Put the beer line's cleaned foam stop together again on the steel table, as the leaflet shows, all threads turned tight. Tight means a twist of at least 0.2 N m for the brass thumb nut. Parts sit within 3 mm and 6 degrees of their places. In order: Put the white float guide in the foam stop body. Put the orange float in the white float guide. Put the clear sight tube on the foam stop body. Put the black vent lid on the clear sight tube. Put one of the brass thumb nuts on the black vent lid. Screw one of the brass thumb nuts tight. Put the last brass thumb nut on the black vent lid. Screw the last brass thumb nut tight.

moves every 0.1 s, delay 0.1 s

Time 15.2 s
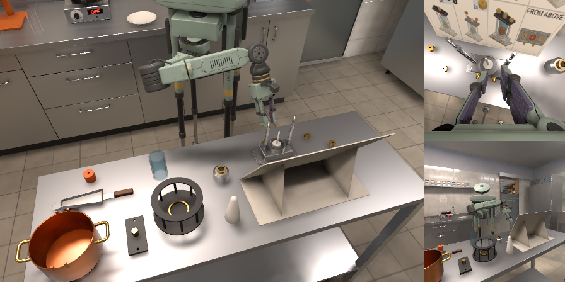C546 R553687456522588457411500454027e452652474

R443500493501512500504e457509522
R445501492500513501500e460507524
R446502492500513501504e461508526
R445503491500513500500e462510529
R443502491500513500504e464511531
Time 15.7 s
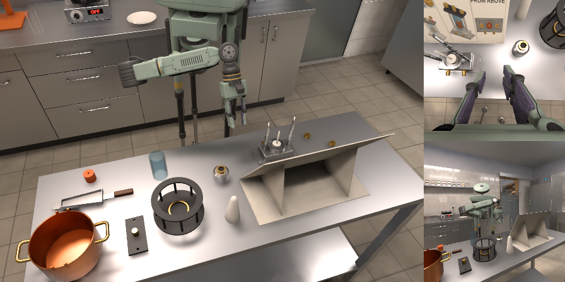C546 R524687453513588454404500473038e429657487

R445501492500513501500e467511531
R445501492500513501503e471512531
R445502492499514501500
R444502492499514501504e474503538
R444502492500513500500e478501539
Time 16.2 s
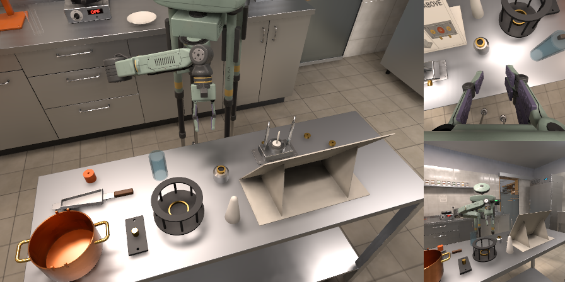C546 R495688449502587451400500496044e412664504

R445501492500513500504
R446501492500513501500
R445501492499513501504
R444502491499513501500
R446504489500513501504
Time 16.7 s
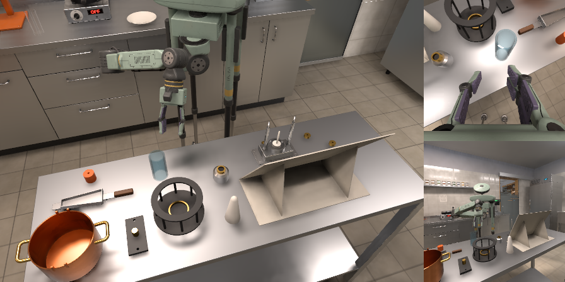C546 R465688445490587451402500520055e401667523

R447505487500513500500
R447506485499513500504
R448507483499513501500e497508508
R448509481499513501504
R450511478499513501500
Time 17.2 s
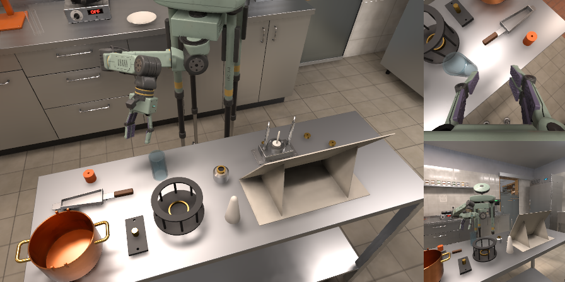C546 R436691438479587455410501543062e398671532

R452511477499513501503
R452511475499513501500
R453512475499512501500
R456512476499509501500
R460511477499506501500
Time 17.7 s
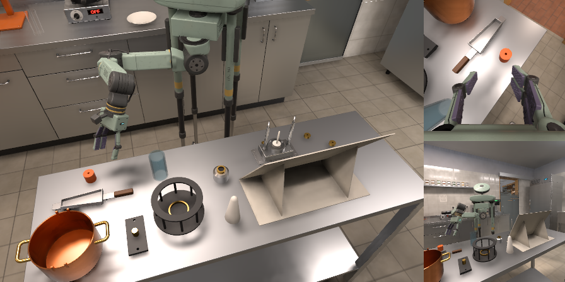C546 R409697426469586460422500563068e398673530

R467509481499504501500
R475508486
R488506492
R497506496
R501505498
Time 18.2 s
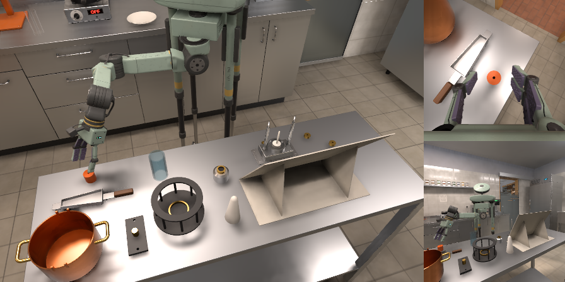C546 R394702418466586463426500568068e399675526

R501504499500500500500
hold
R501501500
hold
hold
hold
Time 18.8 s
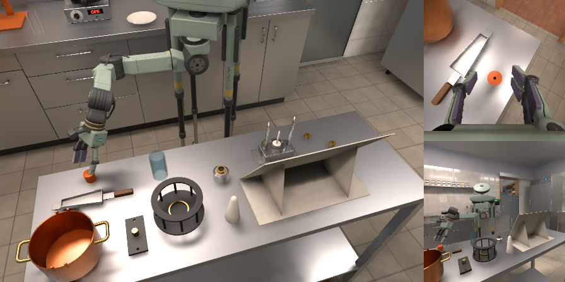C546 R394704417465586462426500568068e399676526

R500508500
R500517500500500500488
R500523500
R500524500500500500483
R500521500
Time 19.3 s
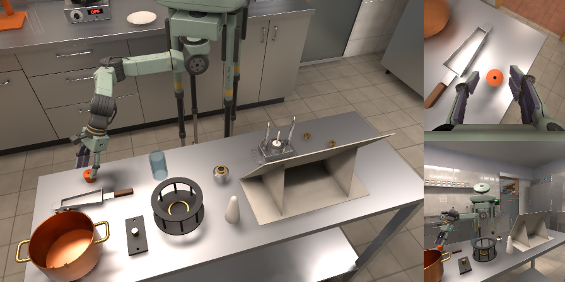C546 R394713417465586462426500568052e399680527

R500517501
R500510500
R500504500
hold
R500500500500500500478
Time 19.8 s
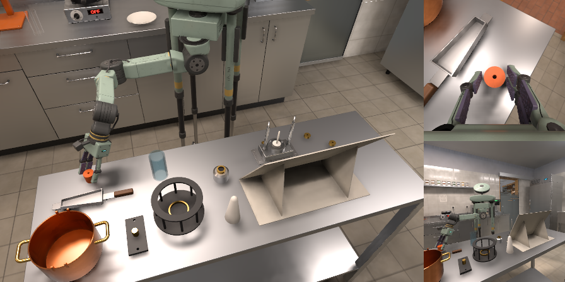C546 R394718417465586462426500568050e399682528

hold
hold
hold
hold
hold
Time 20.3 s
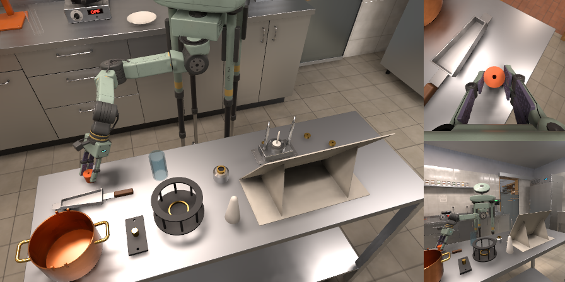C546 R394718417465586462426500568036e399683528

hold
hold
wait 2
R501488500
R503474501
R512463506500499500500
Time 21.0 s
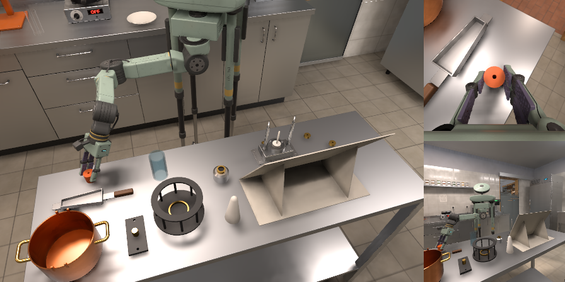C546 R394716417465586462426500568036e399682528

R524460512500498500500
R532460516500496500500
R536462518500493500500
R537464519501492500500e500487505
R538464519501491500500e501486503
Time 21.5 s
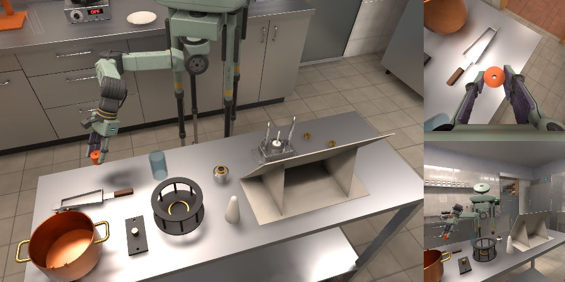C546 R409694425468585459421500562036e399670530

R538465519501491499500
R537466519501491499500
R538466518500490500500e504474505
R541468518500490500500e506468507
R543472518501491500500e507473502
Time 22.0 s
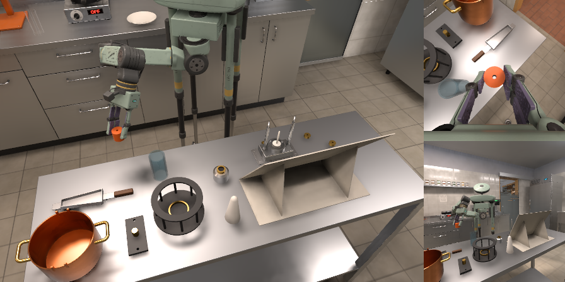C546 R427677434475586455413500549036e400662532

R545475518501491499500
R549479517500490499500
R550484516500490499500
R552489515501490500500
R554493514501490500500
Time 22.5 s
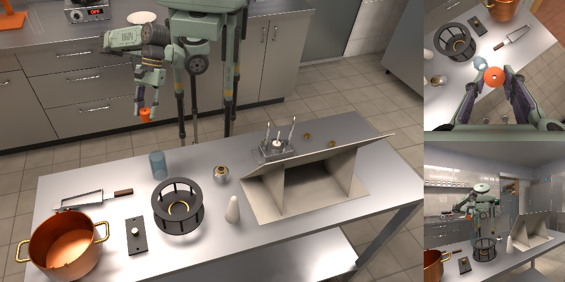C546 R451665443483585451406500533036e404651530

R554497512500491499500
R554499512500491499500
R554500513501490499500e516489475
R555500513500490500500e518494468
R554501512500491500500e520493468
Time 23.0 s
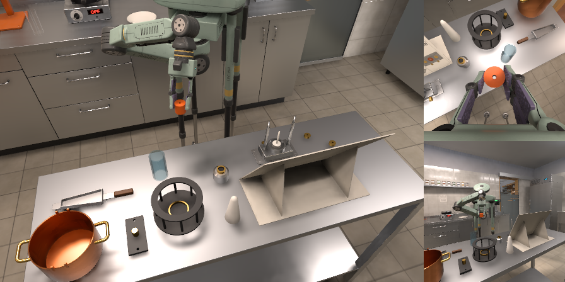C546 R480663450491586449401500517036e411643519

R553501511500491499500e524488472
R554500512501490499500e526485475
R555500513500490500500e529484476
R555500513500490500500e533489471
R554501512500490499500e536499463
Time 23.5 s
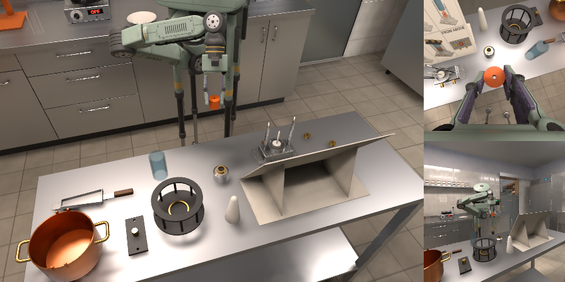C546 R509663456500586449400499500036e424636504

R555503510500490499500e540504460
R554505508500491499500e541501467
R553508505500491499500e543507467
R554511502500491499500e544509469
R551518495500492500500e541506476
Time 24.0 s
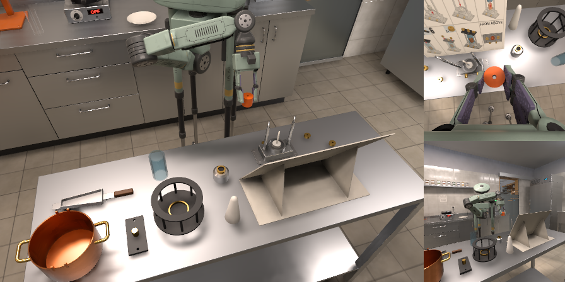C546 R538665461509586450402500482036e446636485

R546521489499494500500e538512478
R541522484499496499500e536522477
R536523479500498499500e530520482
R525517477500499499500e520512489
R515511479
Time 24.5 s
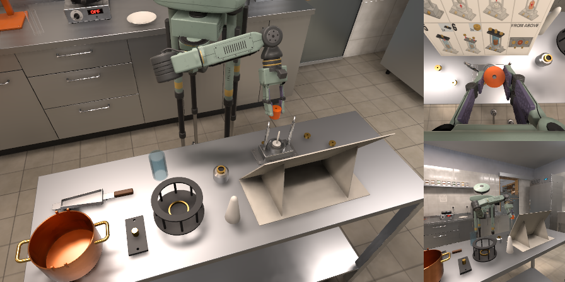C546 R562676455513586451404499473036e467643473

R506509486
R501509494
R499507499
R498505500
R499503499
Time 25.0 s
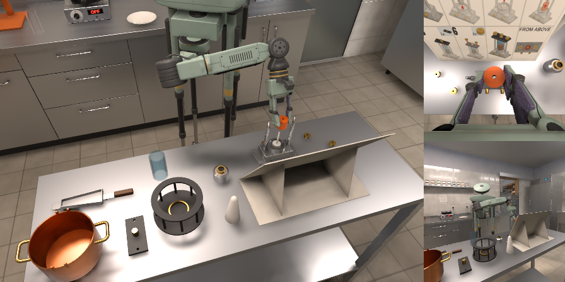C546 R566681449514586451404500473036e470646471

hold
hold
R500500500
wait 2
R500501500
R499503501
R499506501
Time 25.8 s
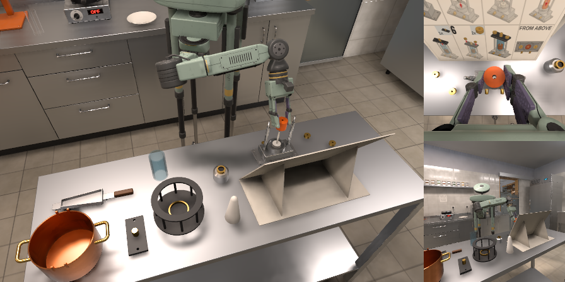C546 R566682449514586451404500473036e469647471

R499506500
R500506500
R500506500
R500506501
R500506500
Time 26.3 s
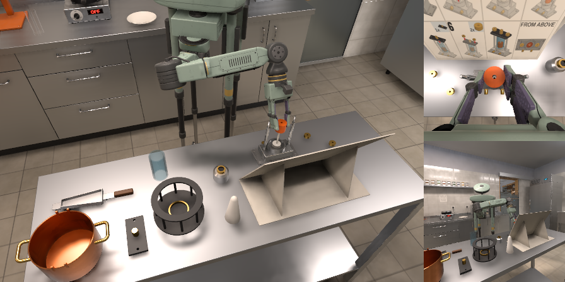C546 R566685449514586451404500473036e469648471

R500506500
R500506500
R500505500
hold
hold
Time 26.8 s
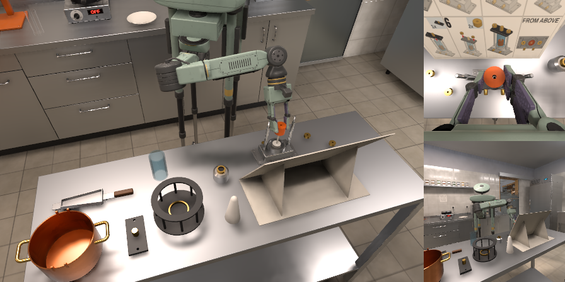C546 R566688449514586451404500473036e469649470

R500500500
hold
R500501500
R500508500
R500516500
R500522500
R499525500
R499523500
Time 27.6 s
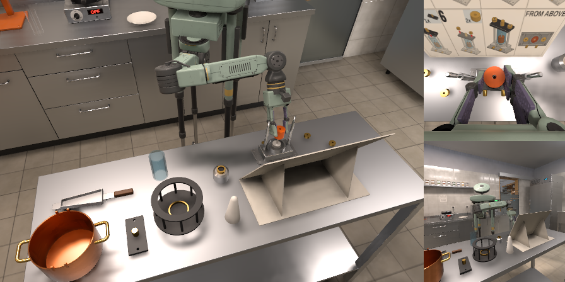C546 R566694449514586451404500473036e468652469

R500518500
R500512501
R500507501
R500503500
R500502499
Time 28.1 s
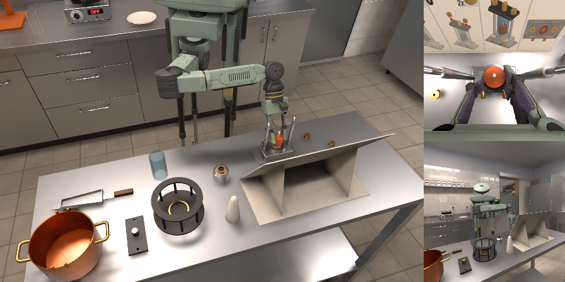C546 R566703449514586451404500473036e468655468

hold
hold
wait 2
R500500500500500500510
R500500500500500500508
hold
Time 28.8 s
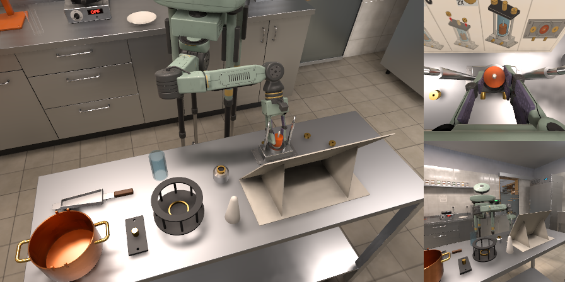C546 R566703449514586451404500473037e468656468

hold
hold
hold
R497492510
R494482520
R489472529
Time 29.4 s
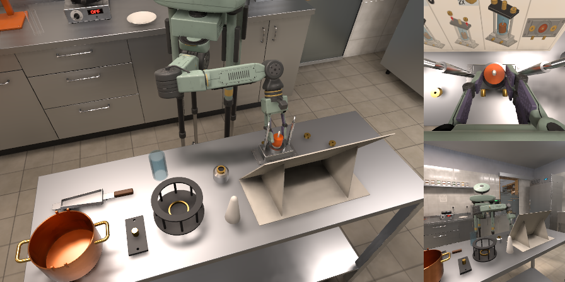C546 R565701452514586451404500473044e467655468

R483468530500501500504e490485508
R470471515e476492510
R457477497501503501508e461498513
R449486484501504501500e453506515
R447492480501504500509
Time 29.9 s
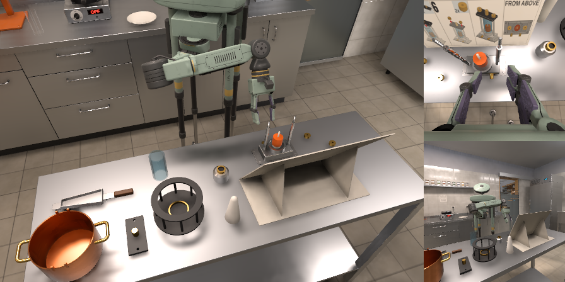C546 R550687459513586450403500476054e457649473

R447496479501504500500
R448498478500504501509
R448500478500503501500
R448500479500504501508
R448500479500504501500e465519524
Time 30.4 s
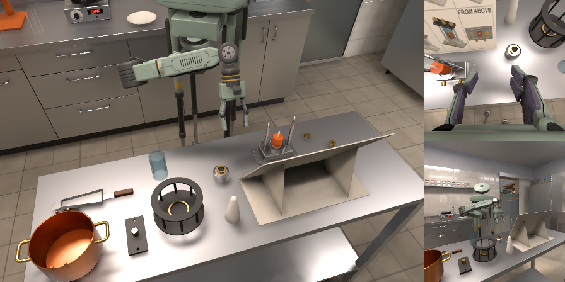C546 R519685446509586450402500482069e427659487

R447500479501504500508
R448500479501504500500
R447499478500504501508
R449499479500504501500
R448499479500504501508
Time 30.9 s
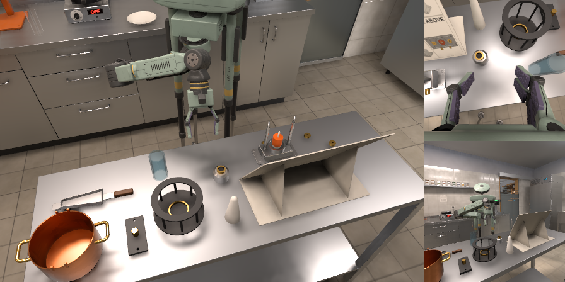C546 R493685436506587451401500488082e415666499

R447498478500504501500
R448498479500504500504
R451497480500503500500e490510515
R455497482500503500500
R464498485
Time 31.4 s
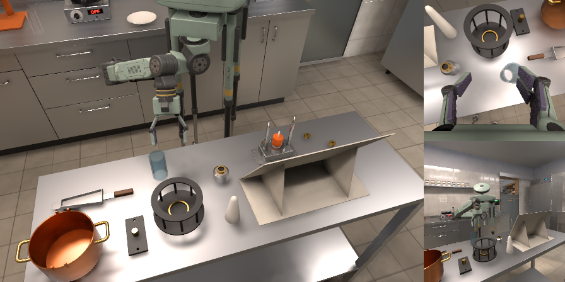C546 R466684425503587451400500494090e406672510

R474499489
R485502494
R496506498
R500506500
R500504500
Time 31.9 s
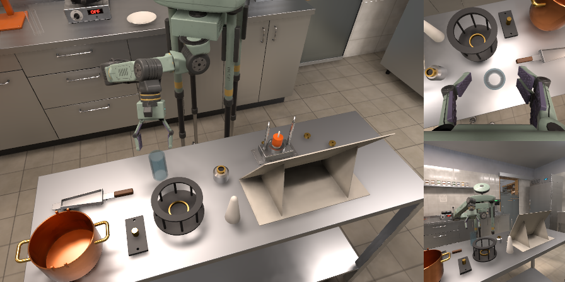C546 R456685421503587451400500495090e404674513

R500502500
hold
hold
hold
R500509500
R500519500500500500487
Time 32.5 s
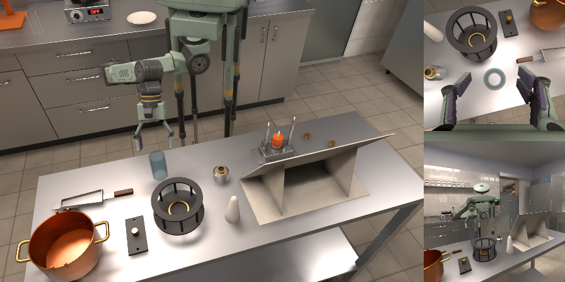C546 R456686422502587451400500495090e404675514

R500526500
R499527500500500501481
R500523500
R500518500500500500500
R500511500
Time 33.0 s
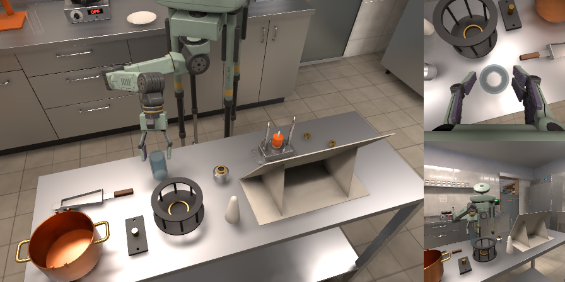C546 R456699421502587451400500495070e403683516

R500505500
hold
hold
R500500500500500500476
hold
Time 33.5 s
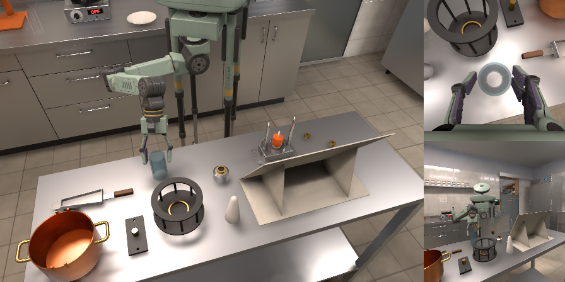C546 R456701421502587451400500496070e403683516

hold
hold
hold
hold
hold
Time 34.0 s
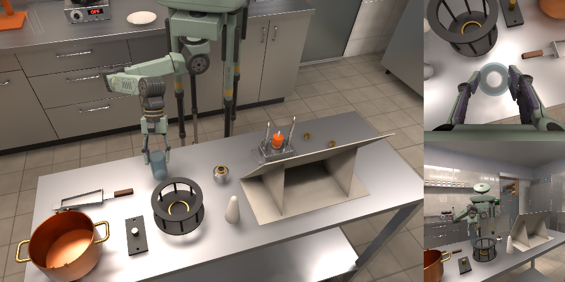C546 R456701421502587451400500496055e403683516

hold
hold
hold
R500486500
R502472501
R509459506500497500500e504480492
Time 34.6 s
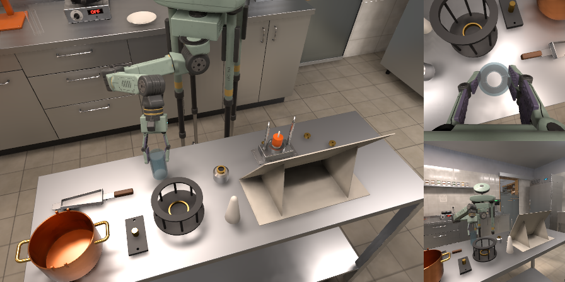C546 R456697421502587451400500496055e403682516

R516454511500494500500
R522451515500489500500
R525451516500485500500
R526451517500483500500
R526452517500482500500e509469495
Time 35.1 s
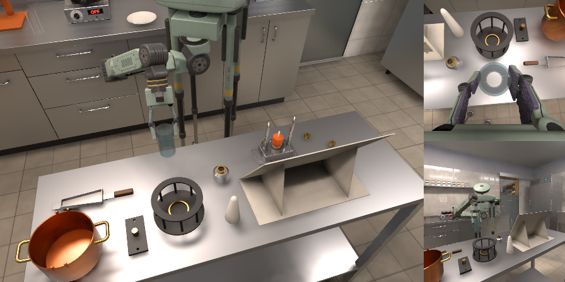C546 R466673428511587452403500478055e406670512

R527452517500481500500e509466498
R528454517500482500500e512470494
R531457517500482500500
R536460518500482500500
R541466518500482499500
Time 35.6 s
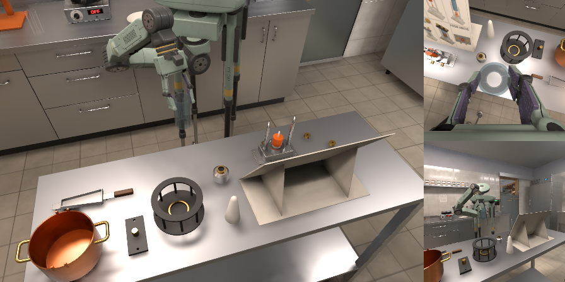C546 R482648437526587458415499447055e412654508

R546471518500482499500
R550479516500482500500
R553486516500482500500
R554493515500482500500
R555498514500482499500
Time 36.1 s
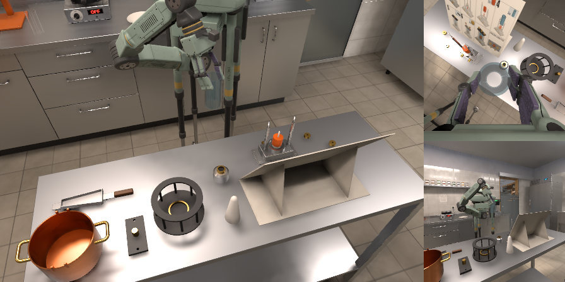C546 R508636446538587469437499422055e424644498

R556500513500481499500e531498474
R556501513500482499500e534499474
R556504512500482499500
R554508510500482500500
R553515505500482500500
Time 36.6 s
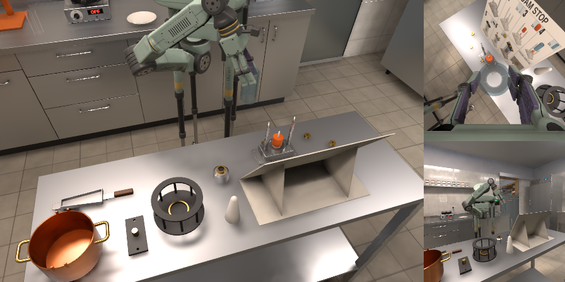C546 R538637453546587484467500406055e441642485

R550522500500482499500
R543531494500483499500
R535539489500485499500
R529545487499489499500
R523549486499494499500
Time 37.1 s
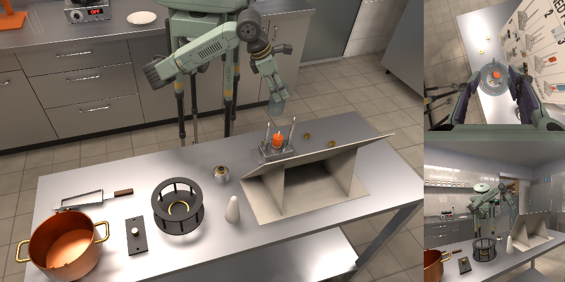C546 R561653451549587499498500400055e458649473

R513549491500498500500e501531490
R504547496500499500500
R500540499
R499531500
R499521500
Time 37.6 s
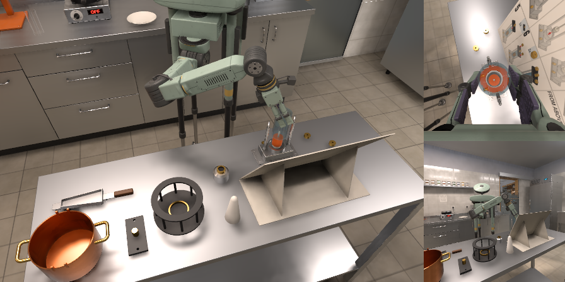C546 R566678448549587500502500400055e458665468

R499513500
R499507500
R500504500
R500502500
R500502500
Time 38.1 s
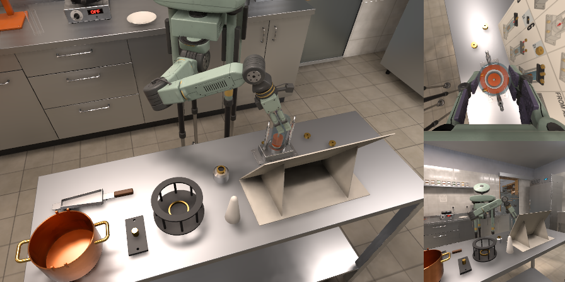C546 R566682448549587500502500400055e457668468

hold
hold
R500499500
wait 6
R500501500
R500503500
R500505500
